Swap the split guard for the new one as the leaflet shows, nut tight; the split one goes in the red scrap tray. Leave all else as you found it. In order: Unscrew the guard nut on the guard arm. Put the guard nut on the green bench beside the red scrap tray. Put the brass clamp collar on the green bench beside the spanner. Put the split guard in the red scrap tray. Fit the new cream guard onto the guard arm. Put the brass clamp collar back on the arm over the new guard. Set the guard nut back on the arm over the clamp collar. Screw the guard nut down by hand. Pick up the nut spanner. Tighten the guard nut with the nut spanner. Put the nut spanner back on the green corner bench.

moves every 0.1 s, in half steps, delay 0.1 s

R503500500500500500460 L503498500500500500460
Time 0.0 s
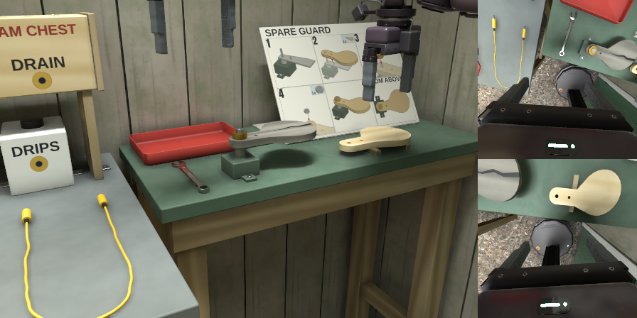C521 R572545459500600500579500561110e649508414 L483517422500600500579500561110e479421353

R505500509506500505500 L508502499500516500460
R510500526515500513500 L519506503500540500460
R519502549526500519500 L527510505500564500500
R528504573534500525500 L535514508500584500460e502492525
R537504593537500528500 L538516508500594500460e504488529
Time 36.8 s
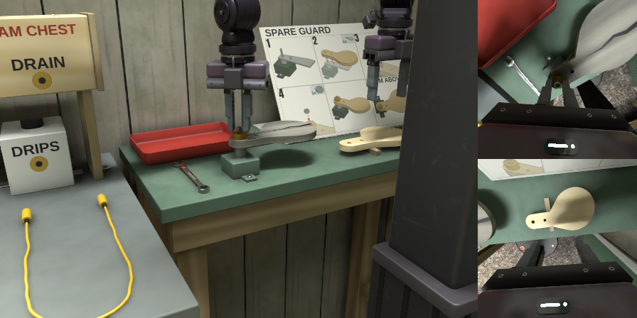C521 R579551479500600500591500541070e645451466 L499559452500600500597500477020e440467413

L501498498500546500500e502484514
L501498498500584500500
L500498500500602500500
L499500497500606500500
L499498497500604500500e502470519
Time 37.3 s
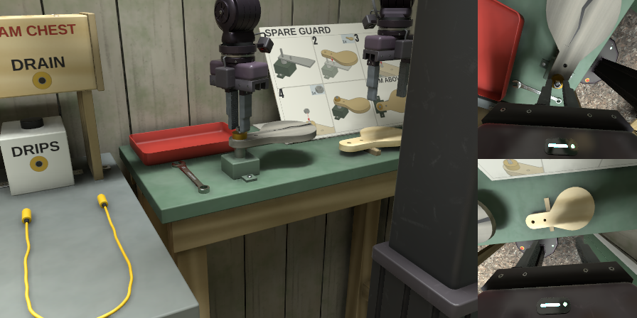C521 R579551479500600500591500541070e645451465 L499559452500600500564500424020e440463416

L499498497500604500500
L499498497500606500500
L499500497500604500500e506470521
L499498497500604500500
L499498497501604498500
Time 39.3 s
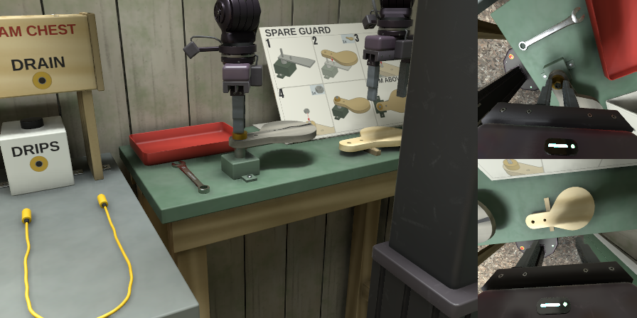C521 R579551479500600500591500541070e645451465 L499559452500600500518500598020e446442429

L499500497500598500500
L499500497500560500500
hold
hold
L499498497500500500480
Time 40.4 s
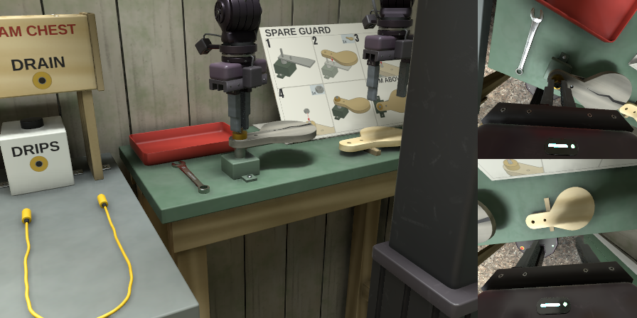C521 R579551479500600500591500541070e645451466 L499559452500600500569500573012e449438431

hold
L497500496500456500500
L497500496500410500500
L497500496500396500500
L497500496500396500500
L497500496500394500500
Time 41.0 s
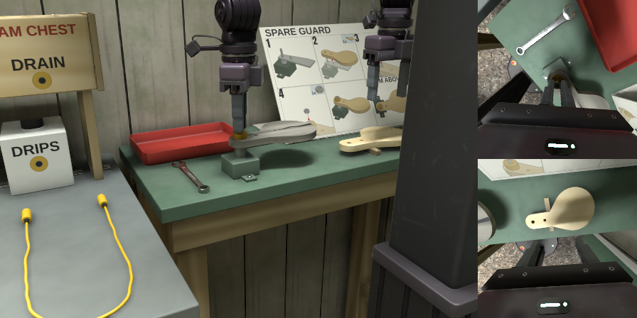C521 R579551479500600500591500541070e645451466 L499559452500600500502500600012e445445427

L497500496502394501500
L497500496502396501500
L497500496500396500500
L497500496500394500500
L498500495500394500500
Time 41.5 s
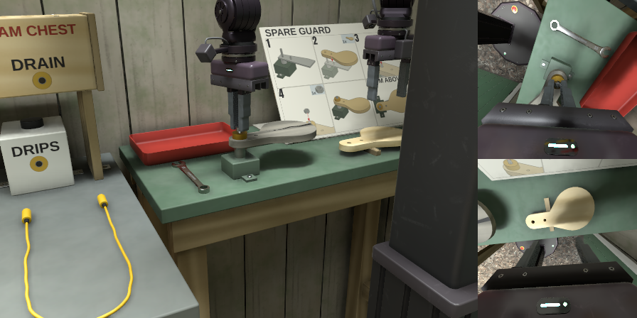C521 R579551479500600500591500541070e645451466 L499559452500600500422500563012e442452423

L498500495500396500500
L498500495500396500500
L498500495500394500500
L498500495500396500500e500522487
L498500495500396500500
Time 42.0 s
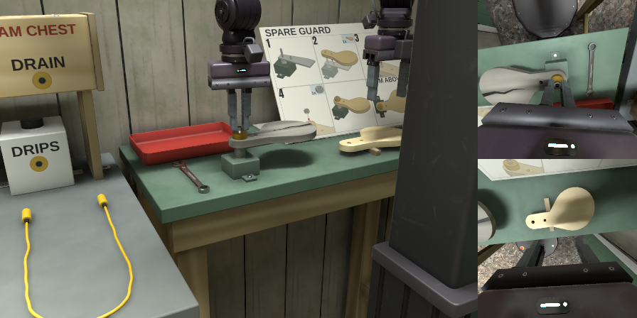C521 R579551479500600500591500541070e645451466 L499559452500600500405500468012e440461417

L498500495500396500500
L498500495500396500500
L498500495500394500500e503516490
L498500495500394500500e500502500
L498500495500396500500e501500503
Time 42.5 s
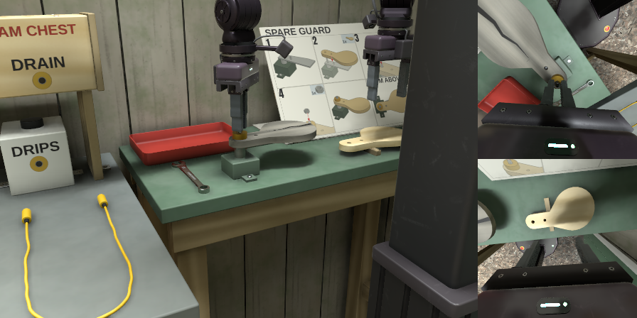C521 R579551479500600500591500541070e645451466 L499559452500600500476500403012e440467413

L498500495500396500500e501498503
L498500495500396500500e502500501
L497500496500396500500e501498503
L497500496500394500500e501500503
L497500496500394500500e500496504
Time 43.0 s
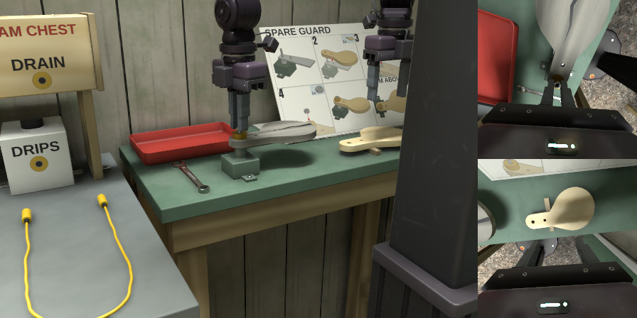C521 R579551479500600500591500541070e645451466 L499559452500600500576500435012e440467414

L497500496500402500510
L497500496500440500508
hold
hold
L501498498500508500500
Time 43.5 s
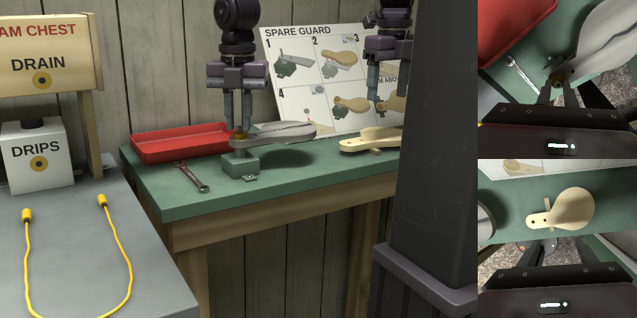C521 R579551479500600500591500541070e645451466 L499559452500600500597500477022e440468413

L503498499500544500500
L501498498500584500500e498476517
L501498498501602498500
L499498497500606500500
L499498497500606500500
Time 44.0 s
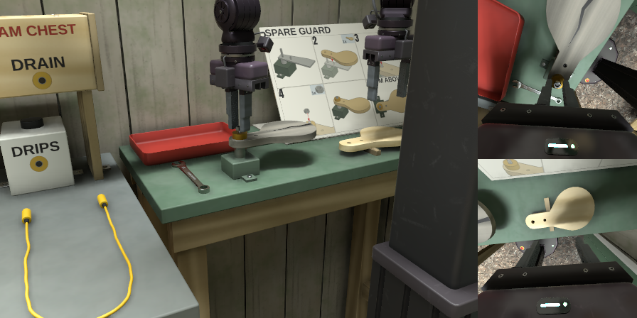C521 R579551479500600500591500541070e645451465 L499559452500600500556500417020e440463416

L499498497500604500500e504470520
L499498497500604500500
L499500497500604500500
L499500497500604500500
L499498497500606500500e506466521
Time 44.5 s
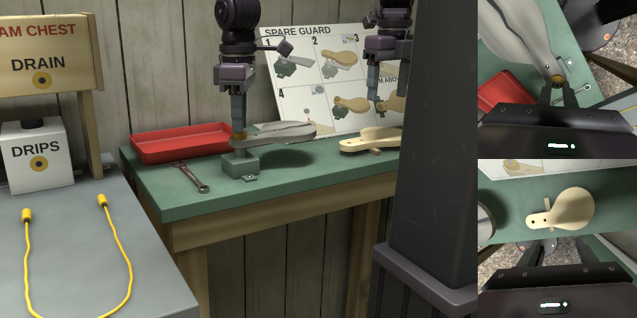C521 R579551479500600500591500541070e645451466 L499559452500600500470500405020e441457420

L499498497501606498500
L499498497501604498500
L499498497500604500500
L499498497500604500500e516466521
L499500497500604500500
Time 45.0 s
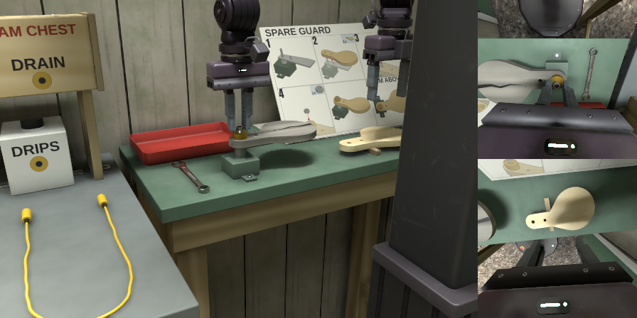C521 R579551479500600500591500541070e645451465 L499559452500600500403500474020e443448425

L499500497500606500500
L499498497500606500500e510482512
L499498497501604498500e505492504
L499498497501604498500e500498500
L499498497500604500500e497506496
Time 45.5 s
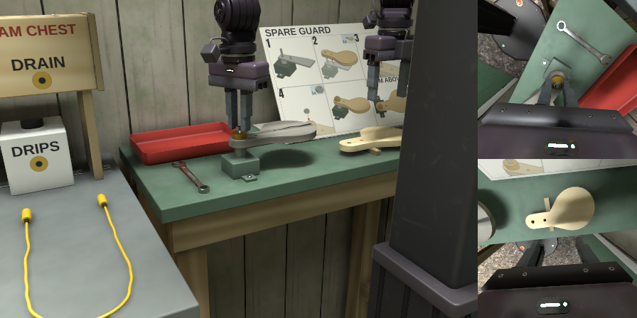C521 R579551479500600500591500541070e645451465 L499559452500600500427500568020e446442429

L497500496500604500500e502502501
L499500497500606500500e504498502
L501498498500606500500e502502501
L499498497500604500500e504496502
L497500496500604500500
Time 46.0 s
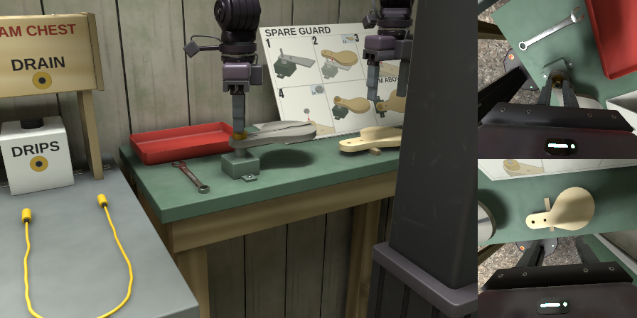C521 R579551479500600500591500541070e645451465 L499559452500600500528500596020e446442429

L499500497500598500500
L501498498500560500500
L499498497500520500500
hold
L499498497501500498480
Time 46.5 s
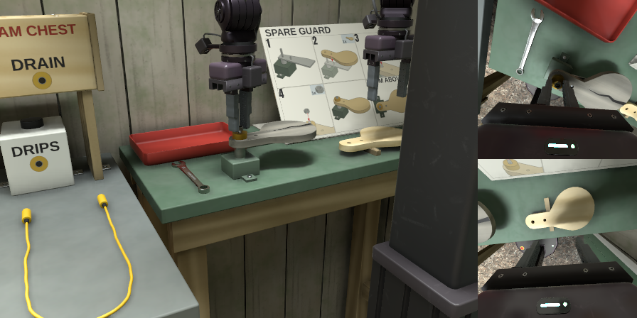C521 R579551479500600500591500541070e645451466 L499559452500600500569500572020e449438432

L499498497
hold
hold
hold
hold
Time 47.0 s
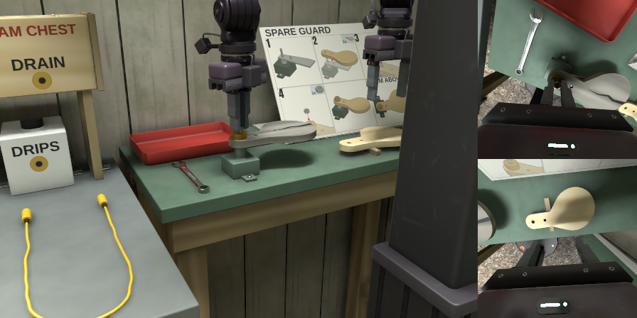C521 R579551479500600500591500541070e645451466 L499559452501600500569499572012e449437431

hold
hold
L498500495499454502500
L498500495499410502500
L498500495500396500500
L498500495500396500500
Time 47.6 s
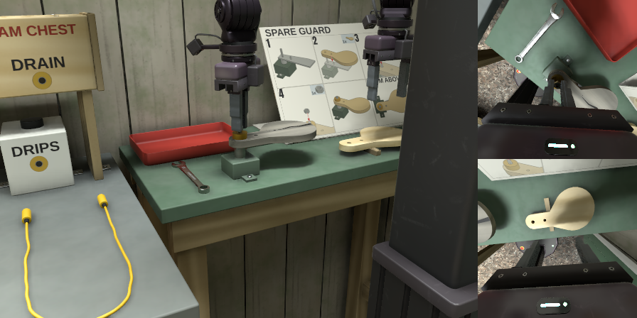C521 R579551479500600500591500541070e645451466 L499559452500600500532500595012e447441430

L498500495500394500500
L497498496500394500500
L497498496500394500500
L497498496500394500500
L497498496500396500500
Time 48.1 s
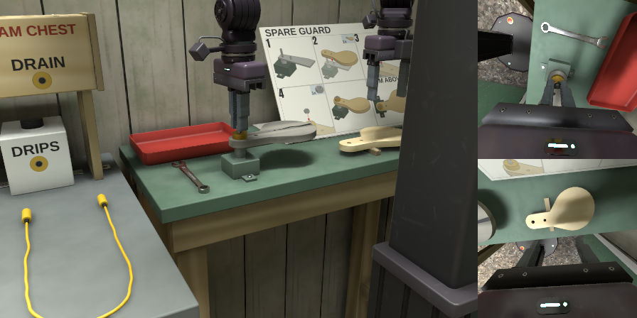C521 R579551479500600500591500541070e645451465 L499559452500600500437500577012e442450424

L497498496500396500500
L497498496500396500500
L497498496502394501500
L497498496502394501500e499522488
L497498496500396500500
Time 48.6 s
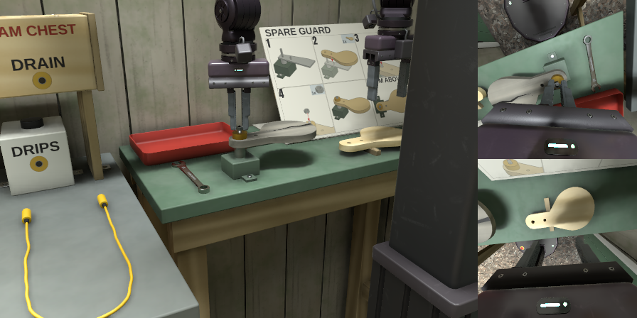C521 R579551479500600500591500541070e645451465 L499559452500600500401500487012e440459419

L497498496500396500500
L497498496500396500500
L497498496500396500500
L497498496500396500500e502514492
L497498496500394500500e502500501
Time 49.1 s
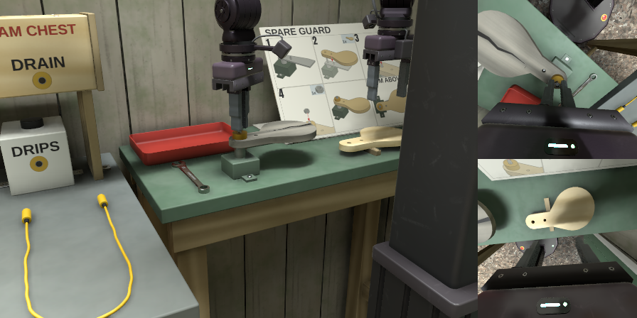C521 R579551479500600500591500541070e645451465 L499558452500600500457500410012e440465414

L497498496500394500500e501498503
L497498496500396500500e499498502
L497498496500396500500e501500503
L497498496500396500500e502496505
L497498496500396500500
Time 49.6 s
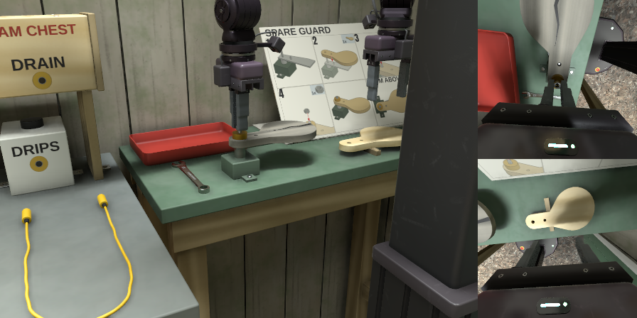C521 R579551479500600500591500541070e645451466 L499558452500600501554500416012e440466414

L498498495500396500500e501498503
L498496495500404500500
L497492496500444500500e502492505
L497488496498488499500e499482511
L499484497500508500500e497476514
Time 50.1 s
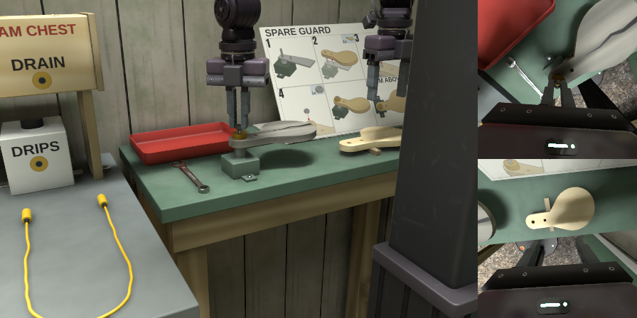C521 R579551479500600500591500541070e645451466 L499557452500600500596500474012e440464414

L501484498500512500500e498480513
L501490498e500488509
hold
hold
hold
L500498513500506500500
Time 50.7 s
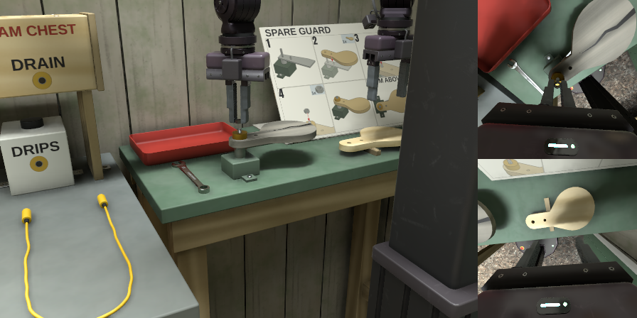C521 R579551479500600500591500541070e645451465 L499555452500600500595500469012e439462416

L503498535500510500500
L506496565500518500500
L508500584501524498500
L509524578503520499500
L505550554502514501500
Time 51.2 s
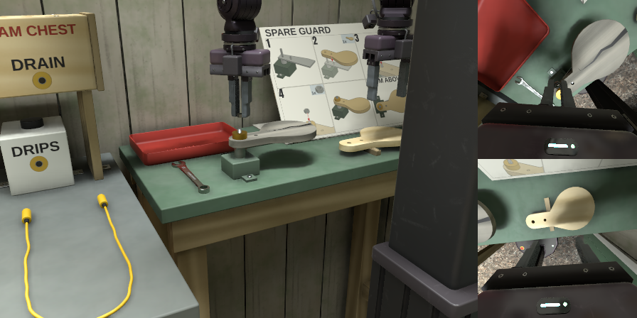C521 R579551479500600500591500541070e645451465 L500555466500600499590499456012e446460423

L501572525502508501500
L500582504e536532504
L498576495e530530501
L498564495
L500548496
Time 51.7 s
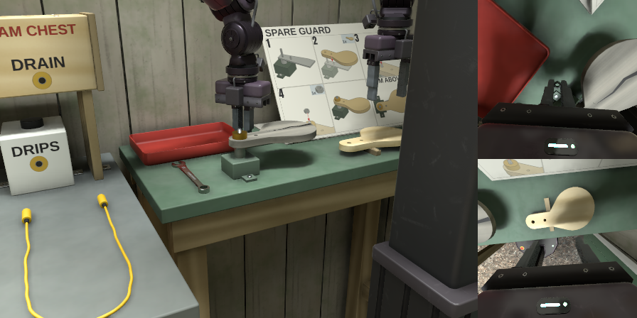C521 R579551479500600500591500541070e645451465 L501574474500600500587500450012e457467427

L499530497500500500511
L497514496
hold
hold
hold
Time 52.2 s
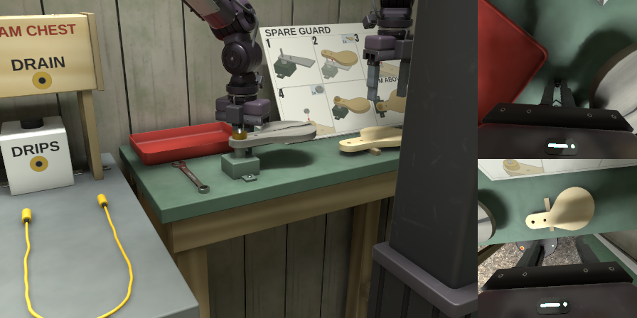C521 R579551479500600500591500541070e645451465 L501581474500600500587500450012e460471426

hold
hold
hold
L499482497500500500523
L499462497
L499434497
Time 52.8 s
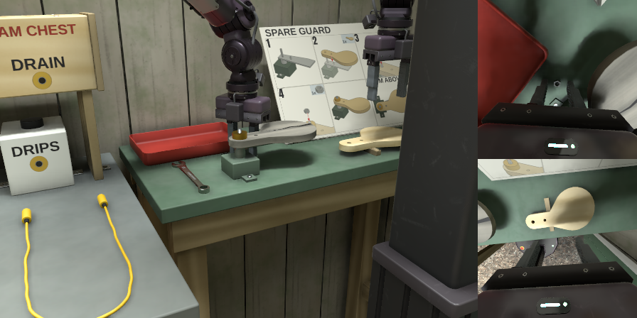C521 R579551479500600500591500541070e645451465 L501579473500600500587500450044e459470426

L499412493500502500500
L497400479500506500500e456450499
L496408454500512500500
L492442420500520500500
L489484399500526500500
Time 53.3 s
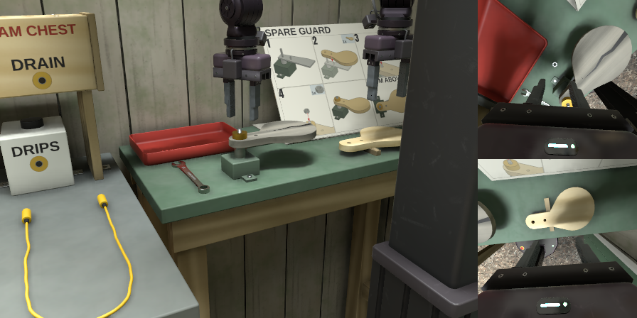C521 R579551479500600500591500541070e645451465 L501556467500600501583501445046e448460425

L491516418498522499500
L497532452498512499500
L501532480500506500500
L500526496500502500460
L501514498500500500460
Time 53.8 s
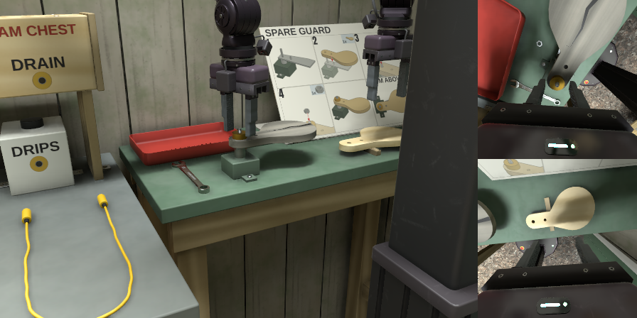C521 R579551479500600500591500541070e645451465 L499561452500600501575500434046e441462417

L499504497500500500460
hold
L497498496500500500460
L499498497500500500471
hold
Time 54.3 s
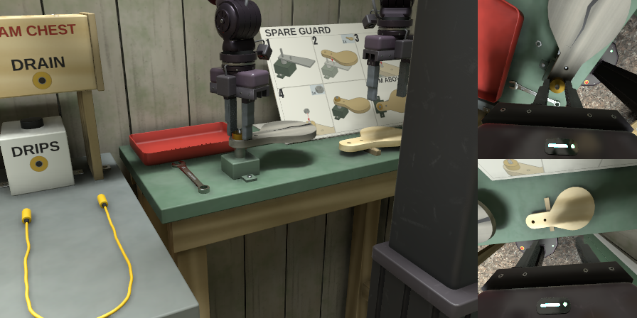C521 R579551479500600500591500541070e645451465 L499563452500600500575500434029e441462417

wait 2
L499486497
L499474497
L497466496
L493464492
L465472481500506500500e472472484
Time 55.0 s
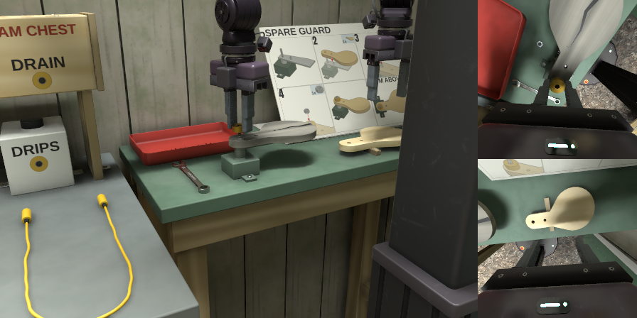C521 R579551479500600500591500541070e645451465 L499558452500600501575500434029e440461417

L435484468500512500500
L410494456500514500500
L394500448500516500500
L392504448500518500500
L405510454500516500500
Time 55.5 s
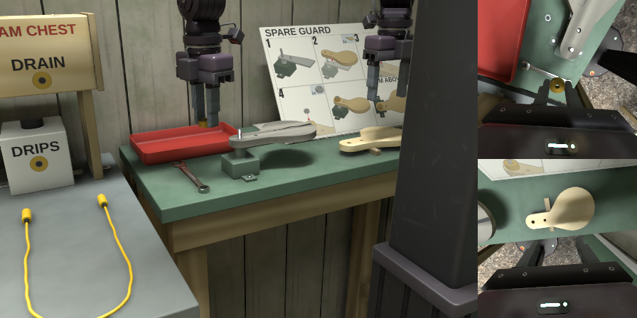C521 R578551479500600500591500541070e645451466 L477554442500600500566500425029e424452398

L437536469500512500500
L468564484e501516489
L489578495e514528513
L498578499e518534518
L501568498e518534518
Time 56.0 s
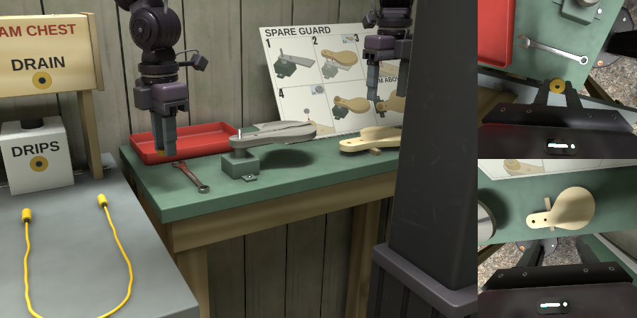C521 R578550479500600500591500541070e645451466 L465567436500600500560500420029e422454393

L501554498
L500540496
L499526497502500501517
L501512498
hold
